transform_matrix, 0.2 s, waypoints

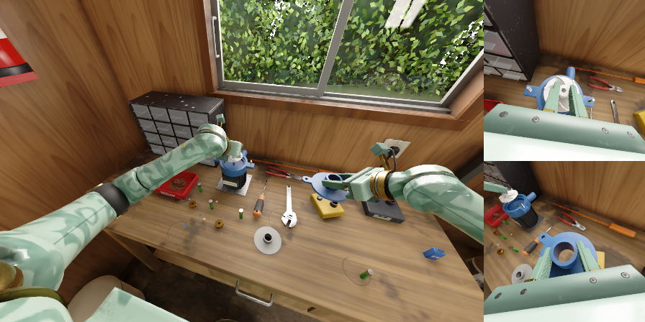R 536 -147 200, 54 56 -63, 72 -69 0, 46. L 597 205 193, 74 -1 -67, -1 -100 0, 18. Base. Head 17 41. Camera 130 24 575, 72 22 -66, 29 -96 0
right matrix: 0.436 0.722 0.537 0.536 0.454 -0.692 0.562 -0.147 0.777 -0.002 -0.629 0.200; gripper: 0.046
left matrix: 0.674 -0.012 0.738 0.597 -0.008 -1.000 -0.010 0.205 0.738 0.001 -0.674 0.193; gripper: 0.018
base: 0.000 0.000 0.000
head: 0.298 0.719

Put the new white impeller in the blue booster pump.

right matrix: 0.435 0.722 0.538 0.535 0.453 -0.692 0.563 -0.146 0.778 -0.001 -0.628 0.201; gripper: 0.030
left matrix: 0.673 -0.014 0.740 0.598 -0.003 -1.000 -0.017 0.204 0.740 0.009 -0.673 0.187; gripper: 0.009
